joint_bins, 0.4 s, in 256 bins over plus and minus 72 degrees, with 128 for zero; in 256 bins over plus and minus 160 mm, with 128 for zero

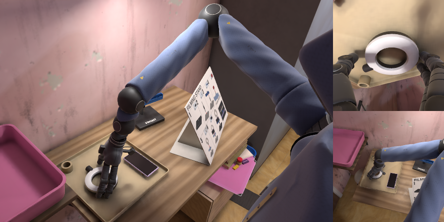R joints 109 22 -122 116 -45 -7 36, 700 53 31, 20 28 -94, -81 58 0, 144, tips 0 -84 177, 15 83 178, -15 84 178. Torso joints 617. Base. Camera 120 462 851, 48 -66 -58, -77 -63 8

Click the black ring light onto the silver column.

128 121 130 130 116 118 173 226 128 126 127 128 129 127 128 128 128 128 128 128 128
